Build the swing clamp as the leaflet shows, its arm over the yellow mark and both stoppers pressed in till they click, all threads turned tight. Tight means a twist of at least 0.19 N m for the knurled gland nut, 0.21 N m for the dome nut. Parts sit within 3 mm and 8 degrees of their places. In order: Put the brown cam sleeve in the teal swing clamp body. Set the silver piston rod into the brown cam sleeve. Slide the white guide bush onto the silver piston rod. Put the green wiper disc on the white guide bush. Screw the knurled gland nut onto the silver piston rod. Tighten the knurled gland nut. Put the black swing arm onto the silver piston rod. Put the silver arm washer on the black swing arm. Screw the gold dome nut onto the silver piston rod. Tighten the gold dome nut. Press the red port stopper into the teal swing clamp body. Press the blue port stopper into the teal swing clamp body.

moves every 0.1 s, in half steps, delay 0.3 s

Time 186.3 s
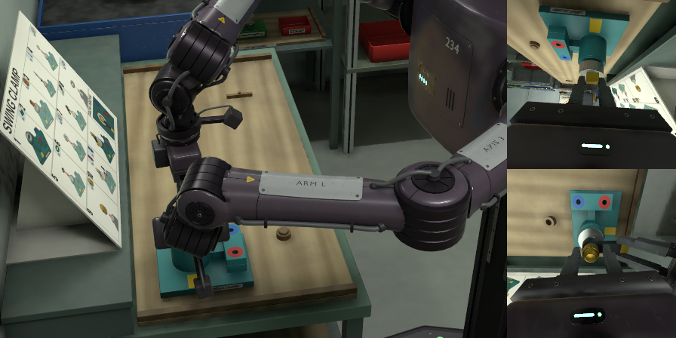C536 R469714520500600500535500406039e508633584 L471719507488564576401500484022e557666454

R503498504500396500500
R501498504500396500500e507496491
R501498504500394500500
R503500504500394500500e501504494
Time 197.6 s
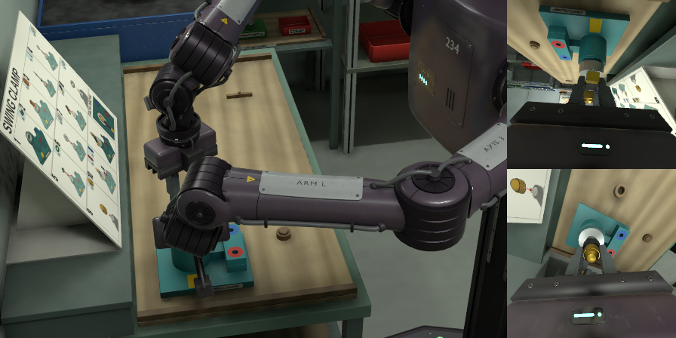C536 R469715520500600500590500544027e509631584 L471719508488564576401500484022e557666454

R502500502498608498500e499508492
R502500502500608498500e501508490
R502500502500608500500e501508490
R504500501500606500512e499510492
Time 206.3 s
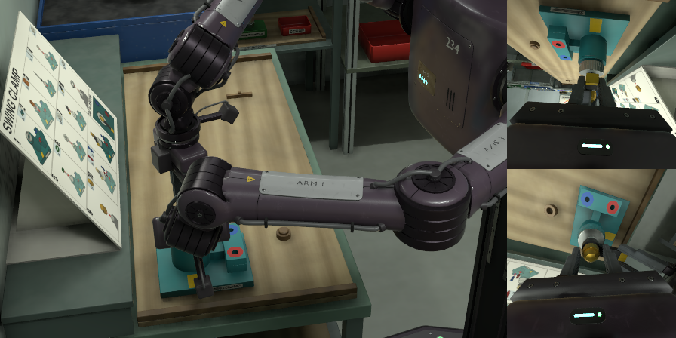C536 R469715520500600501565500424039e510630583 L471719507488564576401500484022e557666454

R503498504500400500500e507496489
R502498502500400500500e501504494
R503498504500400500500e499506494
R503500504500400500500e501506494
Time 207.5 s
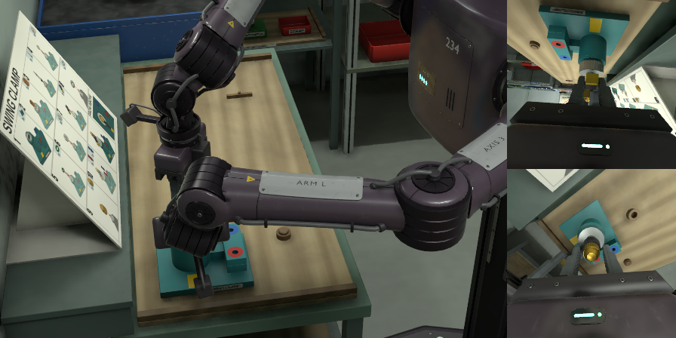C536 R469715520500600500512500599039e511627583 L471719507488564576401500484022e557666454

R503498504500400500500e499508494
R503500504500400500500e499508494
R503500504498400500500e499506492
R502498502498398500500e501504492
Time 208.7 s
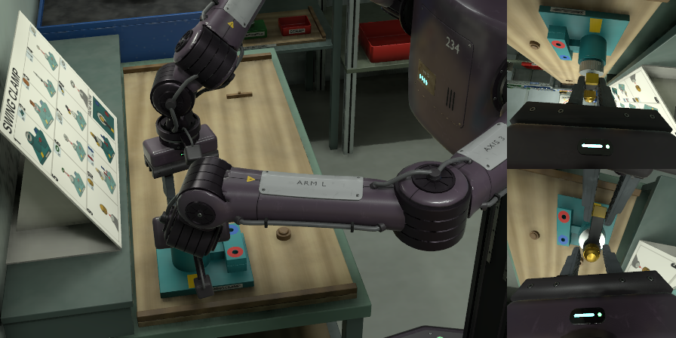C536 R469715520500600500419500442039e512625583 L471719507488564576401500484022e557665454

R503500504500490500500
R501500504500544500500
R500500502498582500500e480532501
R503500504498598500500
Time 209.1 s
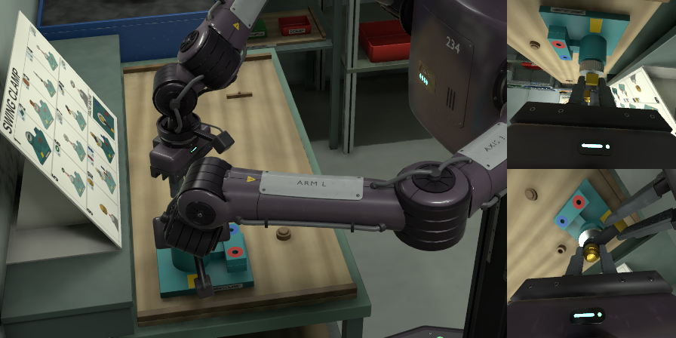C536 R470715520500600501451501413027e515623582 L472719507488564576401500484022e557665454

R503500504500600500500
R503500504500600500500
R503500504500600500500
R503500504500600500500e492522497
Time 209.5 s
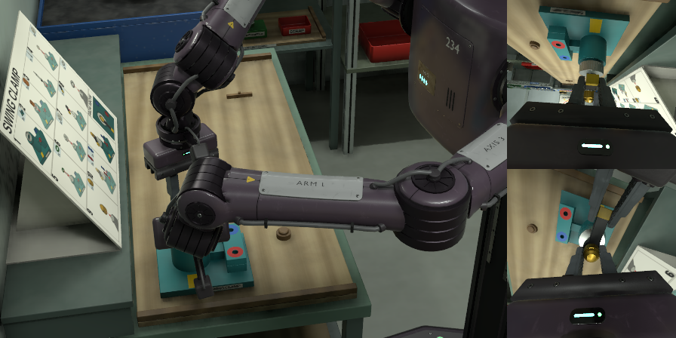C536 R469715520500600500410500456027e512627583 L471719507488564576401500484022e557666454

R503500504500600500500e497512496
R505500503500600500500e499508494
R505500503500600500500e501506492
R505500503500600500500e501508492
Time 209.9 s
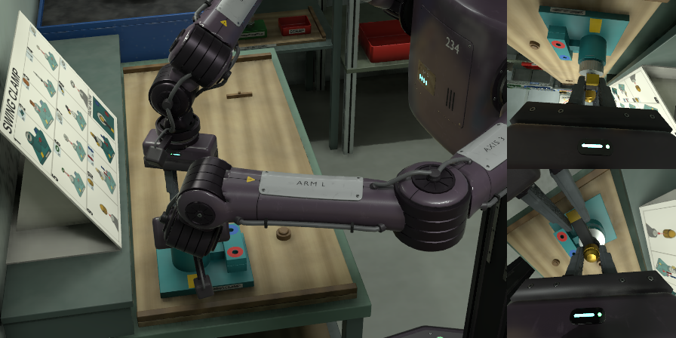C536 R469715520500600500408500540027e509631584 L471719507488564576401500484022e557666454

R505500503500600500500e501508492
R505500503500600498500e501506492
R505500503500600498500e501506490
R505500503500600498500e501508490
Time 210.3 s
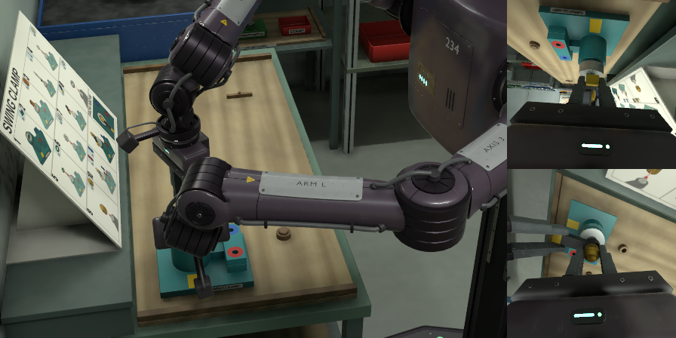C536 R469715520499600500462500592027e509632584 L471719507488564576401500484022e557666454

R505500503500600498500e501506490
R504500501500600500500e503506490
R504500501500600500500e501508492
R504500501500604500500e501508490
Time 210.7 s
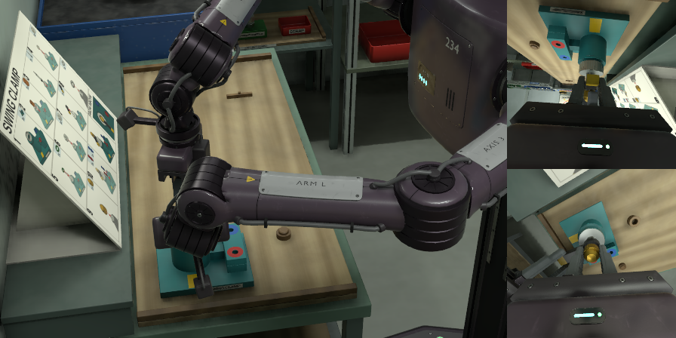C536 R469715520500600500527500596027e509632584 L471719507488564576401500484022e557666454

R502500502500604500500e503504490
R502500502500602500500e501508490
R503500504500602500500e501510490
R501500504500602498500e502506488
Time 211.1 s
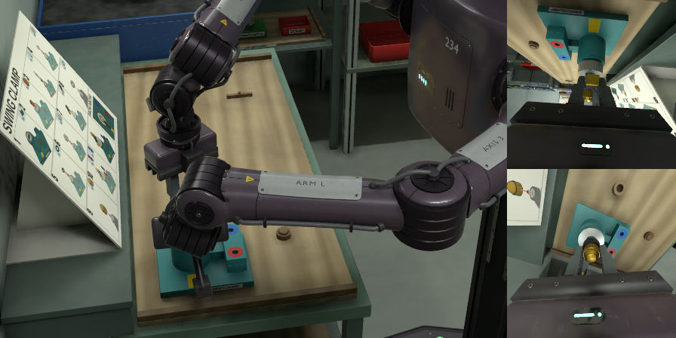C536 R469716520500600500586500551027e509631584 L471719507488564576401500484023e557666454

R503500504500600500500e502504488
R503500504500602500500e501506490
R503500504500596500500e503506490
R503498504500560498500
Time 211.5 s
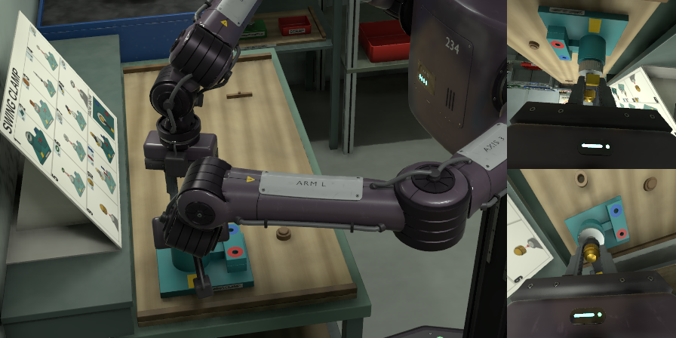C536 R469716520500600500595500468028e509631584 L471719507488564576401500484023e557665454

hold
hold
hold
R503498504500542500500e499510492
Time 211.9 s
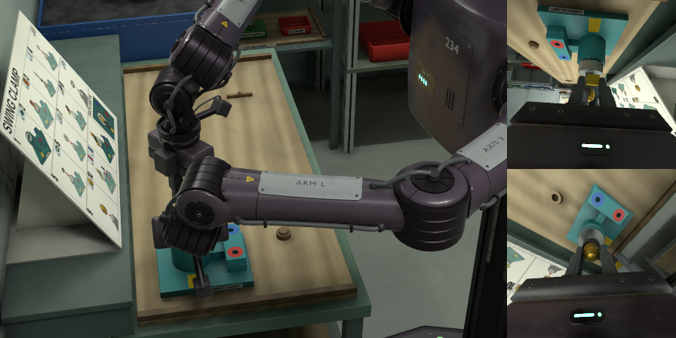C536 R469716520500600500572500430027e509631584 L471719507488564576401500484023e557666454

R503498504500580500500e499510492
R503500504500592500500
R502500502500584500500
R503500504500554500500
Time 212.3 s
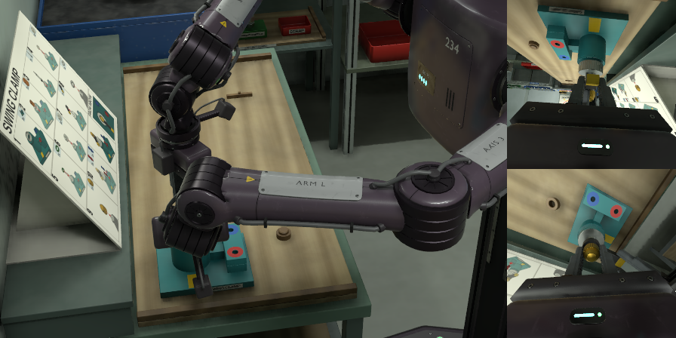C536 R469716520500600500548500412027e509632584 L471719507488564576401500484022e557666454

hold
hold
hold
R505500503500502500522
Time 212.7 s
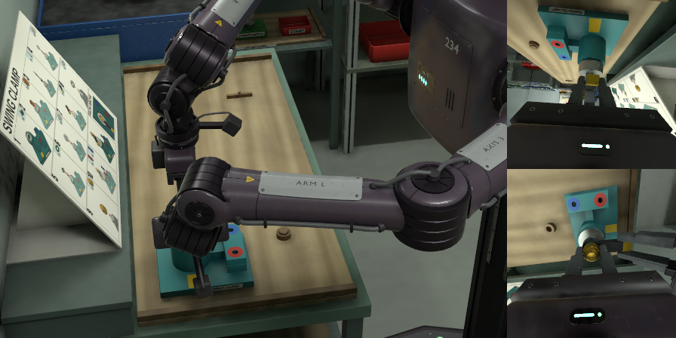C536 R469716520500600500510500400027e507635584 L471719507488564576401500484023e557666454

hold
hold
hold
hold
hold
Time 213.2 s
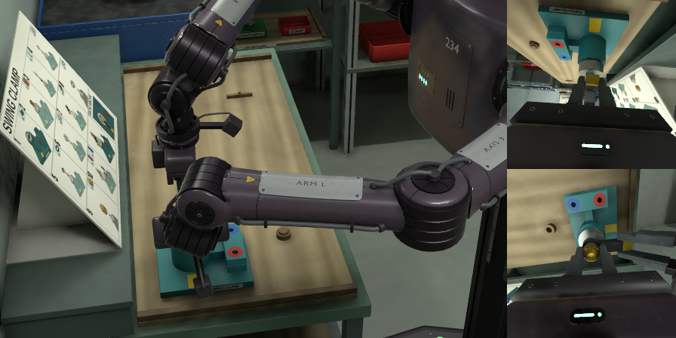C536 R469716520500600500509500400027e507635584 L471719507488564576401500484023e557666454

hold
hold
L503498504500500500523
hold
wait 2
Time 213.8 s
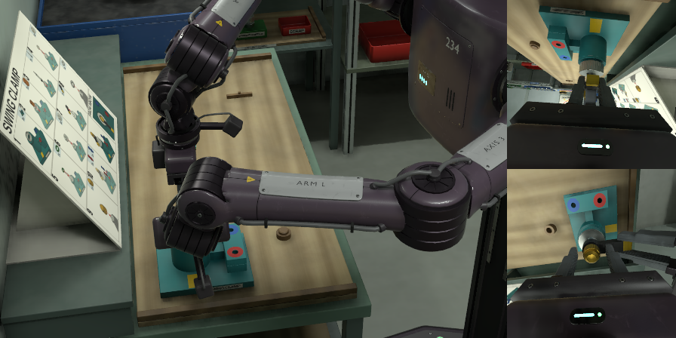C536 R469716520500600500509500400049e507635584 L471719507488564576401500484022e557666454

hold
hold
hold
hold
hold
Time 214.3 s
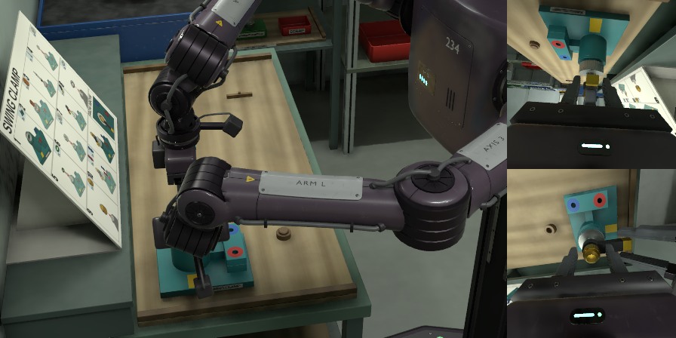C536 R469716520500600500509500400049e507635584 L471719508488564576401500484045e556666454

hold
R503478506500496502500e511482492 L508490487493504509500
R501456510500490502491e519462493 L516482469486508516500
R500434526503482504500e521454507 L529476449476512528500
R499424549503474504500e521446523 L538478440467518535500
R494434576505470503500e521442548 L535482447459526540500e547462463
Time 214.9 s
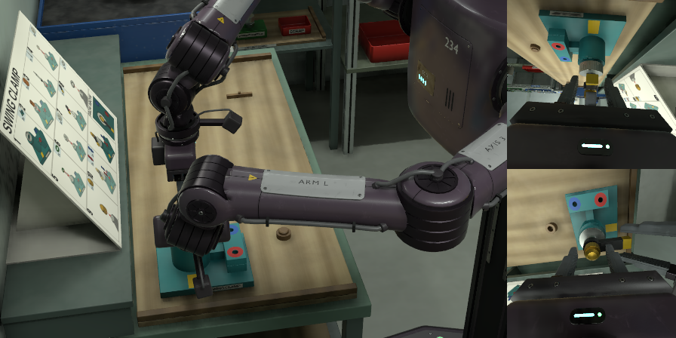C536 R469711521500600501512501401049e509630584 L472717504486567573401493488045e559664452

R490456598507466505500e515450563 L528488458455530541500
R487478609509456505500 L525492464453532537500
R488492613511444507500 L525494464450532533500
R487502611513436506500 L527494462448534530500
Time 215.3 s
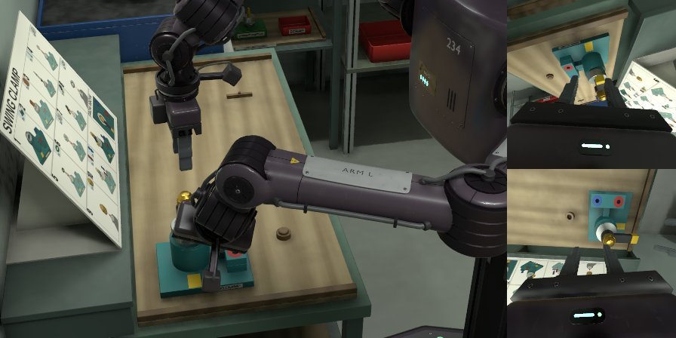C536 R468698536495600504535505406040e513617596 L480714492476580554407464512045e571657442

R489508609517434506500 L533494459447536528500
R489514607517436506500 L536492457447536524500
R489520607519438503500 L538492454446536518500
R487524609519442503500e509506561 L540490454445538514500
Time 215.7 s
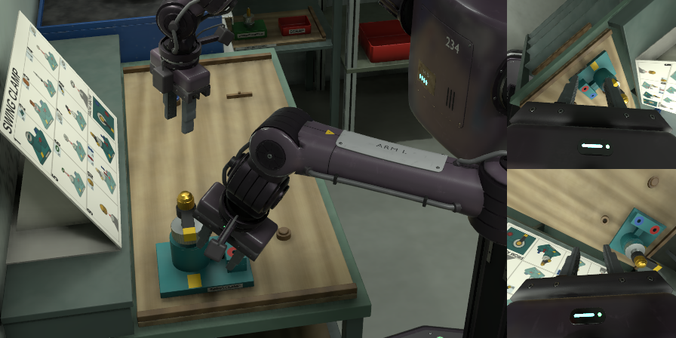C536 R464698560488599509573515433040e516612614 L485713483466590528426456551045e579650438

R487526607519444503500e502520570 L542490452445536512500
R489528607518446501500e502526570 L544490453449532507500
R488528605518450501500e504532572 L543490458456526502500
R490530602518454501500e502544574 L535492465470518500500
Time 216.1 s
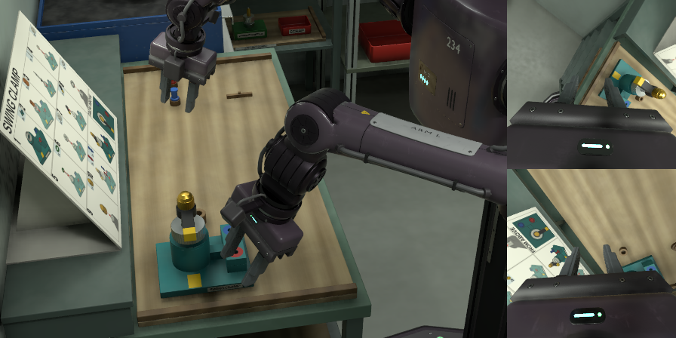C536 R462703581480597514592523469040e519611626 L493711473460592504447473580045e585647437

R490532602520456499500e506548572 L525494474480512501500
R490534604520458499500e514550569 L514496486490506499500
R488532603518458499500e518558570
R490532602518460497500e522568572
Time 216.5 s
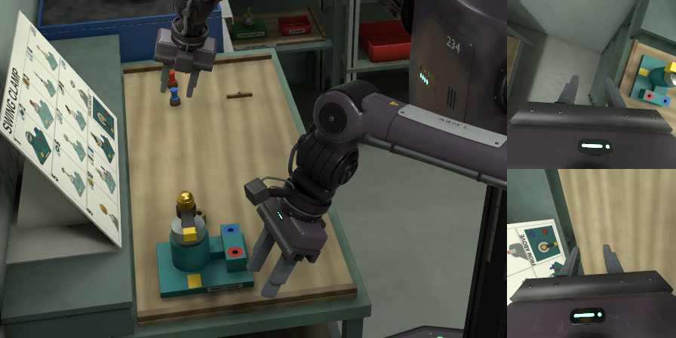C536 R459709603473595519596525508040e520619644 L501709465457589485463497593045e592644435

R490532602520462497500e526574567
R490534602520464499500e531576560
R490532600518466499500e538578555
R492532598518468497500e541586549
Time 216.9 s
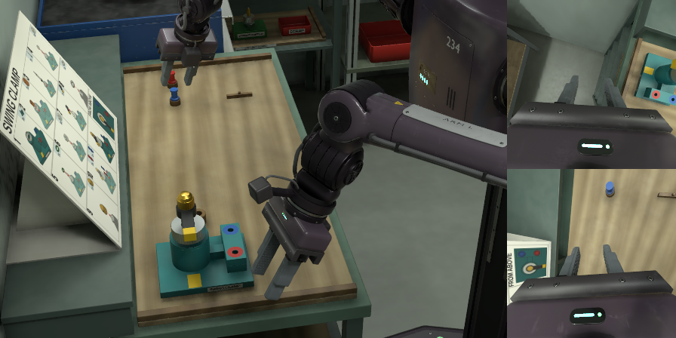C536 R456717626469592523589520541040e525632661 L502709464457589484465500594045e593644434

R490532598518470497500e544582540
R490534602516472498500e547568530
R492530600516474498500e544554524
R492526588514478498500e535536517
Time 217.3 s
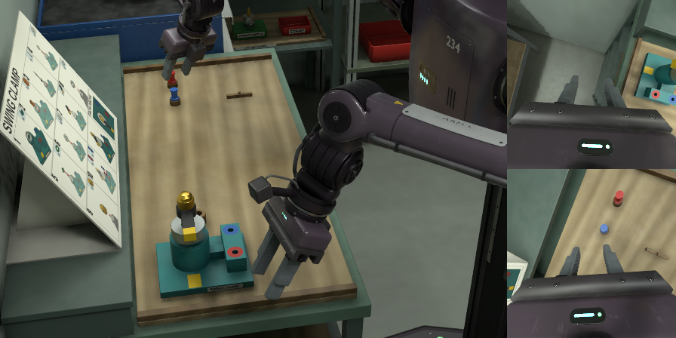C536 R453725649464590526576512564040e534651674 L502709464457589484465500594045e593644434

R492522574510484499500e528518510 Le496498503
R496516555506488501500e515504506 L504500497
R499510536506492501500
R498502516
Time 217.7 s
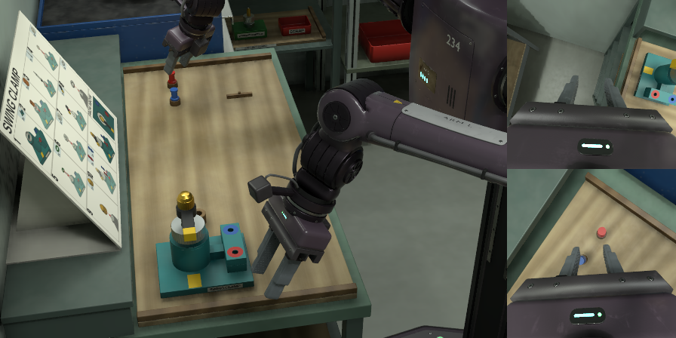C536 R451732670461588529563503578040e544664680 L502709464457589484465500594045e593644434

R501498504
hold
hold
hold
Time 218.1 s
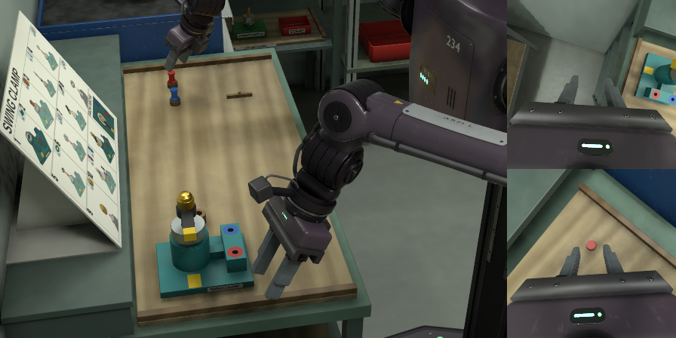C536 R450734677460587530559500581040e548665681 L502709464457589484465500593045e593644435

hold
R501496496 L502500498
R503496494 L503500494
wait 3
R497512505
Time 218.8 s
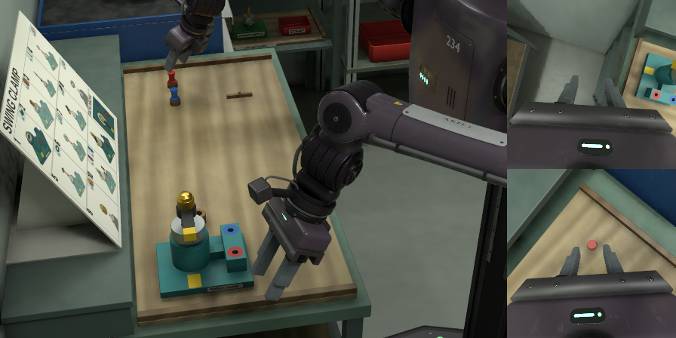C536 R450734676460587530559500581040e548665681 L502709463457589484465500594045e593644434

R489526508
R487530510
R489528510500500500460
R495522507
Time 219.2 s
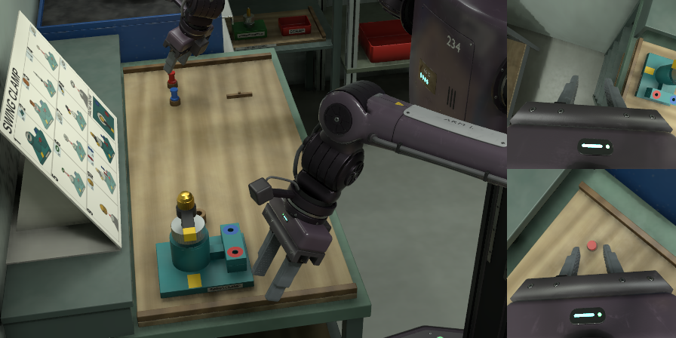C536 R449737677460587530559500580040e546665681 L502709463457589484465500593045e593644434

R497512505
hold
hold
hold
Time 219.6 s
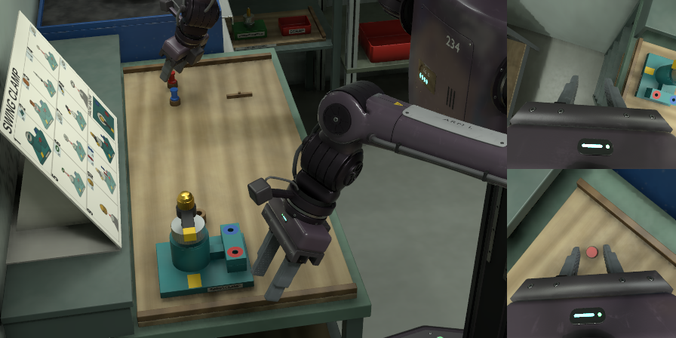C536 R446743679460587530559500580026e544663680 L502709463457589484465500594045e593644434

R502498500
hold
L502500500
hold
R504490497
R504480497
R502472500
R504464497
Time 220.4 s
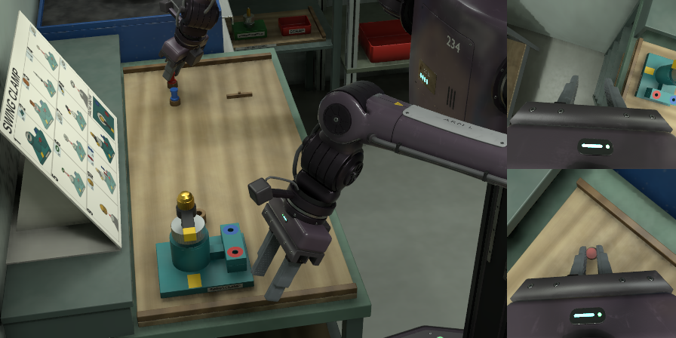C536 R446743679460587530559500580017e544664680 L502709463457589484465500593045e593644434

R508454485500496498500
R511446466499492496500
R517452437499484494500
R524466410499478494500
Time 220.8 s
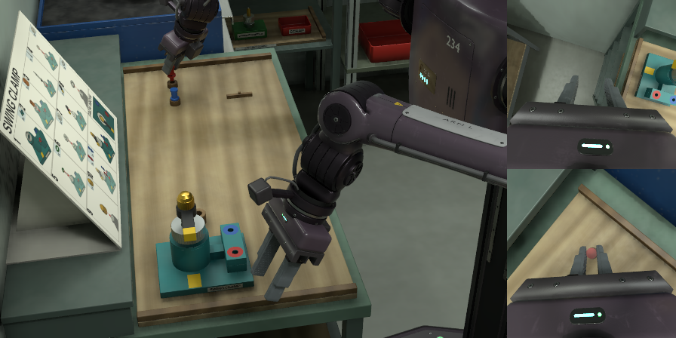C536 R446738679460587529559500581017e545664680 L502709463457589484465500593045e593644434

R526480397499476494500
R528490395497476494500
R530496395497474494500
R530498395499472492500
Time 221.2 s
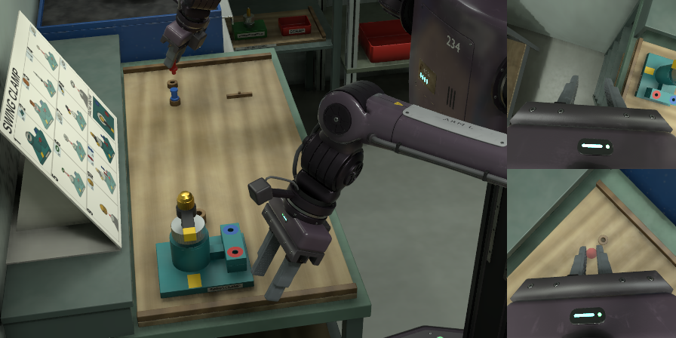C536 R450728663459588523548499588017e544663680 L502709463457589484465500593045e593644434

R528498395497472494500
R530498395497472494500
R530498395497472496500
R529496393497470496500e462474475
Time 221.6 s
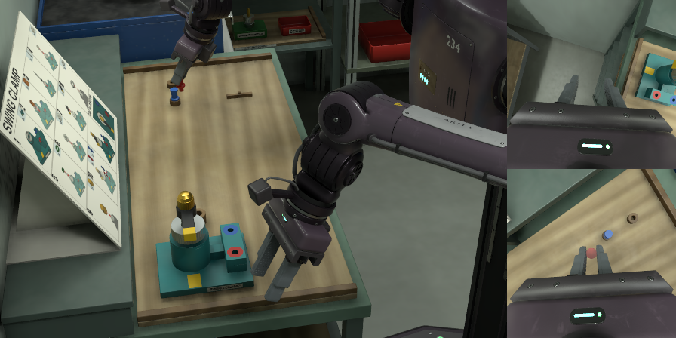C536 R455727643460590515531498595017e540661678 L502709463457589484465500593045e593644434

R529498393497468496500e458472472
R528496395498468498500e457472468
R530500397496470499500
R528496395496470501500
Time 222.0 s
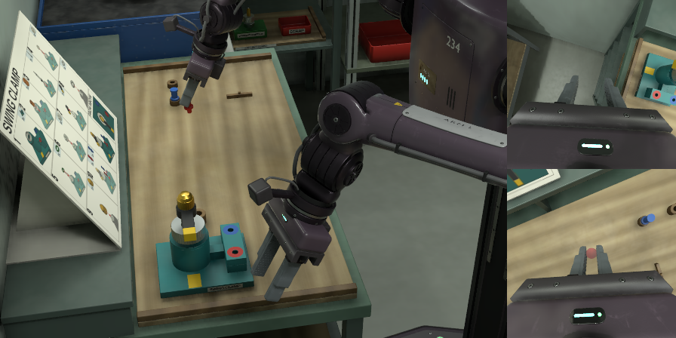C536 R462727617460592504507499600017e531655673 L502709463457589484465500593045e593644434

R530496395498468500500
R530496395498468500500
R530498395496468501500e456476448
R528498395496468503500
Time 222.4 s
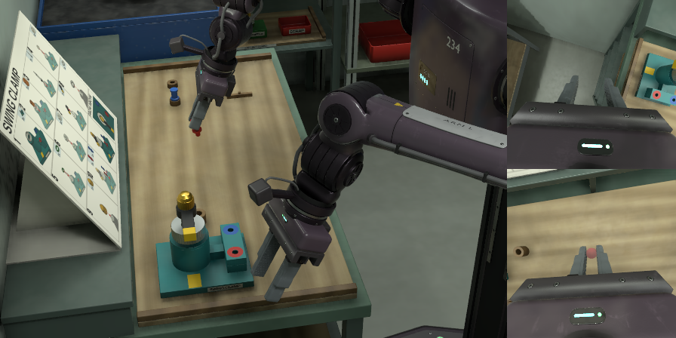C536 R468727594461592493483500599017e521650664 L502709463457589484465500593045e593644434

R528496397497470505500
R530496397497472505500
R530496397497472505500
R528496397497474505500e465488426
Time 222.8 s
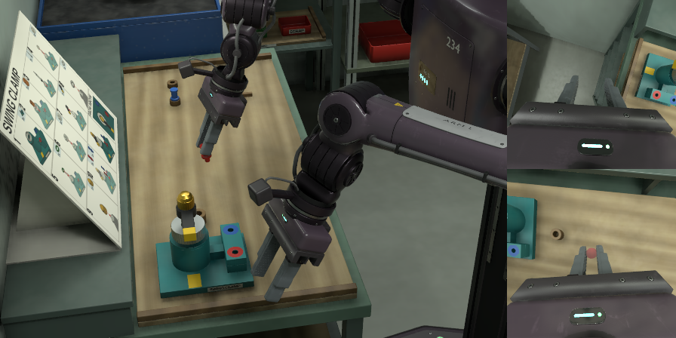C536 R474727570463591482460501592017e511646651 L502709463457589484465500593045e593644434

R528496397495476505500e471486421
R528496399497476505500
R530498399497478505500
R529498401497480505500
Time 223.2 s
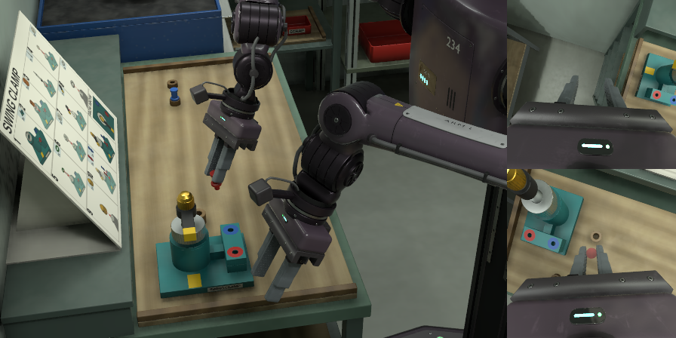C536 R480726547465590473442502581017e504643635 L502709463457589484464500593045e593644434

R524500412497482505500
R522504426497486505500
R515512451497490505500e497504452
R509518475498494502500
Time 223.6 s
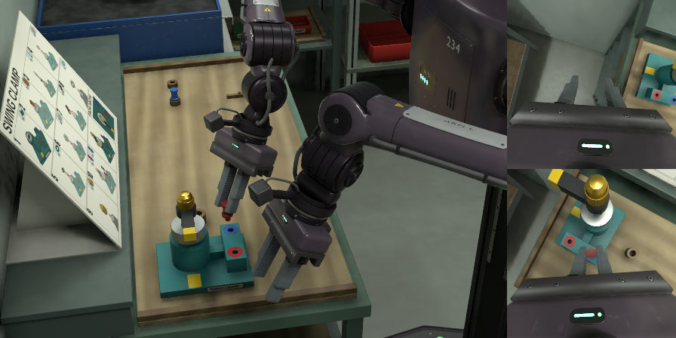C536 R486726524467588466429501571017e500643617 L502709463457589484464500593045e593644434

R503512494
hold
hold
R502498502
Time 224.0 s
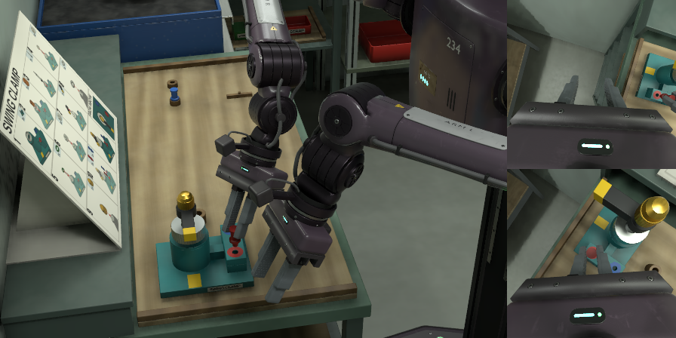C536 R488729514468587463425500566017e499644610 L502709463457589484465500593045e593644434

hold
R501502504
R499506506
R501510504
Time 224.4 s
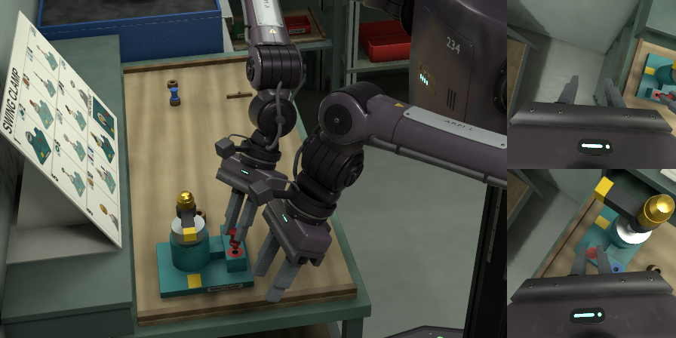C536 R488729514468587462425500566017e499644610 L502709463457589484465500594045e593644434

R500510502
R500512502
R503512504
hold
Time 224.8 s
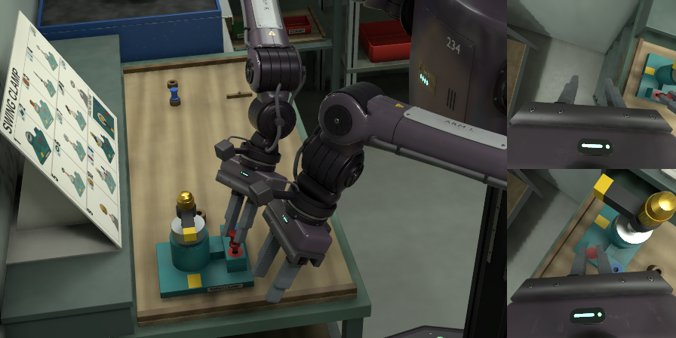C536 R488731515468587462425500566017e499645610 L502709463457589484465500593045e593644434

hold
R502498502
hold
hold
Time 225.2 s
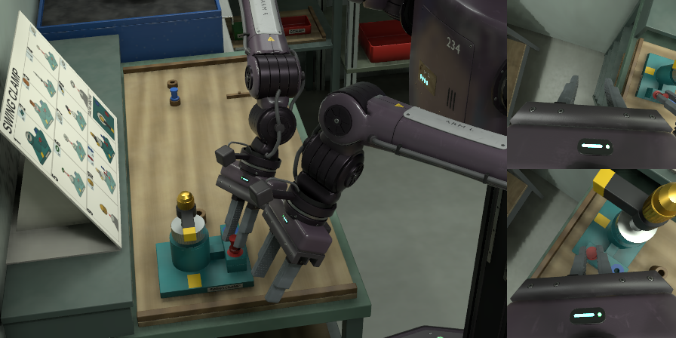C536 R488733515467587462425500566017e499646610 L502709463457589484465500593045e593644434

hold
R503498504
R503498506
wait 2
R501506504
R501512504
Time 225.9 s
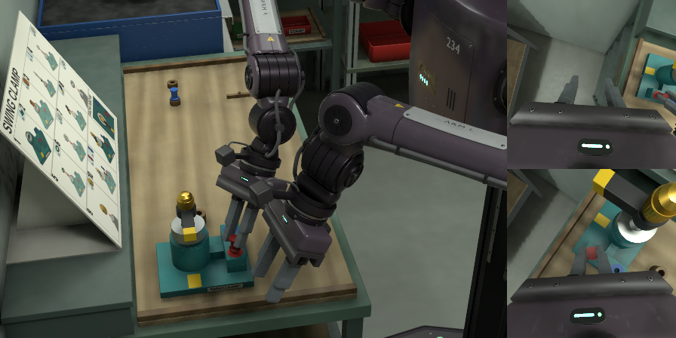C536 R488733515467587462425500566017e499646610 L502709463457589484465500593045e593644434

R501514504
R501516504
R501522504
R501528504
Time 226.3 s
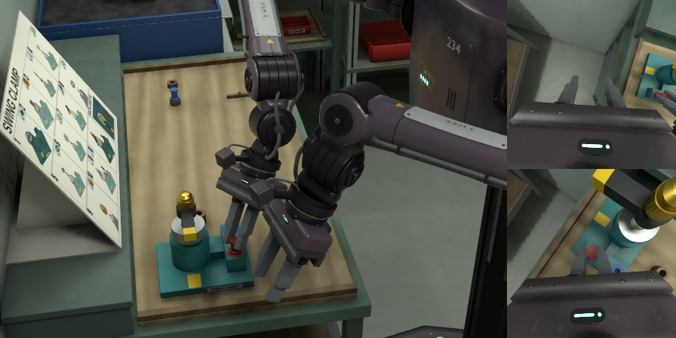C536 R488734515467587462425500566017e499647610 L502709463457589484465500593045e593644434

hold
R503524506504500497500
R503516506
R503506506
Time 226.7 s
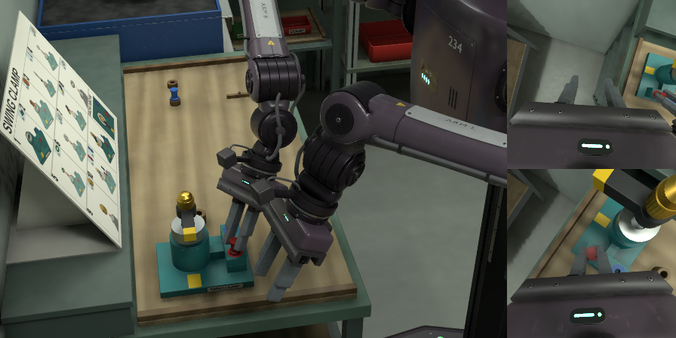C536 R488735515466586461425501566017e498648610 L502709463457589484465500594045e593644434

R503498506
R503492506
R503490504
hold
